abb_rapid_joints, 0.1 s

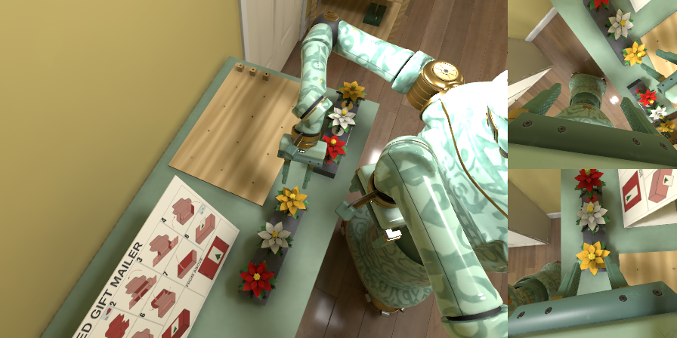R joints 110 57 -85 125 -111 78 -12, 497 -140 925, 25 43 -87, 86 -50 0, 44. L joints 137 18 -84 102 -99 122 -133, 411 28 1071, 0 0 -100, 0 -100 0, 110. Torso joints 185. Base. Camera 658 184 1696, -7 -45 -89, -97 24 -4
T_ROB_R: MoveAbsJ [109.8,56.6,-85.4,125.0,-110.6,77.6,-12.0], vmax, fine, tool0;
T_ROB_R: g_MoveTo 43.7;
T_ROB_L: MoveAbsJ [137.2,18.0,-83.7,102.1,-99.0,121.6,-133.4], vmax, fine, tool0;
T_ROB_L: g_MoveTo 110.0;
Set_torso [184.9];
Set_base [0.0,0.0,0.0];

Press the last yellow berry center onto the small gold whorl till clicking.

T_ROB_R: MoveAbsJ [113.9,61.4,-82.6,125.5,-105.1,82.6,-18.0], vmax, fine, tool0;
T_ROB_R: g_MoveTo 59.7;
Set_base [0.0,0.1,0.0];
